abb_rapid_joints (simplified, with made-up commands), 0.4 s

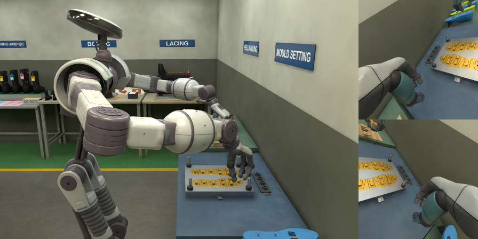R joints 91 69 -90 110 76 -44 9, 660 -301 1005, 0 0 -100, 82 57 -1, 25, tips 21 35 153, 34 81 154, 9 81 154. L joints 69 67 -63 110 71 -53 7, 662 301 1005, 0 0 -100, -83 56 0, 25, tips 22 -35 154, 34 -81 155, 9 -80 154. Torso joints 539. Base. Camera 439 -1426 1547, -2 97 -26, 100 1 -1
T_ROB_R: MoveAbsJ [90.5,68.9,-89.5,109.6,76.1,-44.2,8.9], v10, fine, tool0;
T_ROB_R: g_MoveTo 25.5;
T_ROB_R: Set_thumb [21.3,34.7,152.6];
T_ROB_R: Set_index [33.7,80.6,154.3];
T_ROB_R: Set_middle [8.9,80.6,154.1];
T_ROB_L: MoveAbsJ [68.7,66.8,-62.8,109.8,71.5,-52.6,7.0], v10, fine, tool0;
T_ROB_L: g_MoveTo 25.0;
T_ROB_L: Set_thumb [21.6,-35.3,153.6];
T_ROB_L: Set_index [34.0,-80.8,154.7];
T_ROB_L: Set_middle [8.5,-80.5,154.1];
Set_torso [538.7];
Set_base [0.0,0.0,0.0];

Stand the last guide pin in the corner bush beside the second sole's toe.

Stop;
